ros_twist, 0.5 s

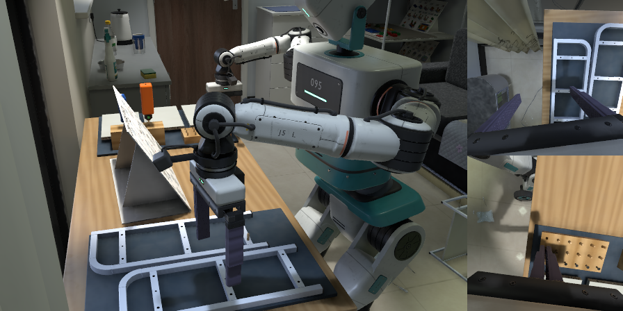R 176 -537 56, 0 1 -100, 99 -17 -1, 4. L 566 335 187, 0 0 -100, 0 -100 0, 128. Base. Camera 797 914 675, -37 -82 -43, -91 41 0

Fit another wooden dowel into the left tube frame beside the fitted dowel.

right_twist: {linear: {x: 0.000, y: 0.000, z: 0.022}, angular: {x: 0.00, y: 0.00, z: 0.00}}
right_gripper: {position: 0.000}
left_twist: {linear: {x: 0.000, y: 0.000, z: 0.000}, angular: {x: 0.00, y: 0.00, z: 0.00}}
left_gripper: {position: 0.128}
cmd_vel: {linear: {x: 0.000, y: 0.000}, angular: {z: 0.000}}
